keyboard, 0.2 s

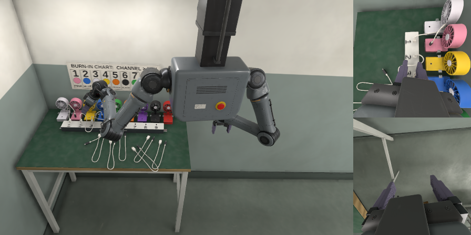R 372 1107 1237, 0 100 0, 99 0 15, 94. L -510 982 1229, -54 84 -5, 13 15 98, 25. Base. Camera 1133, 4 63 77, 100 -7 0

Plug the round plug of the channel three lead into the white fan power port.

L> d2 s7 k4 e5
